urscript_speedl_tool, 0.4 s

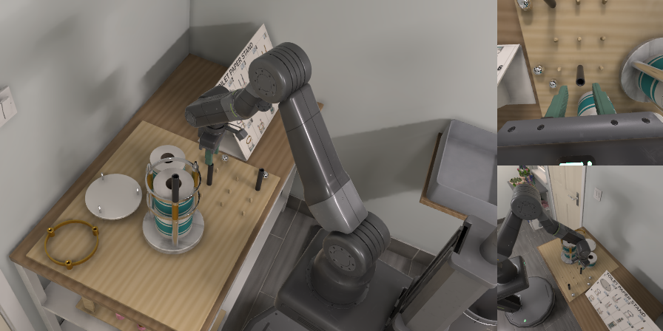R 20 1171 1007, 0 100 0, -35 0 -94, 39. Base. Camera 2066, 9 76 64, 99 -11 0

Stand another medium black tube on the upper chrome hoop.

speedl(in_tool([0.002, -0.001, 0.011, 0.00, 0.00, 0.00]), a=5)
rq_move(165)
set_base([0.000, 0.000, 0.000])
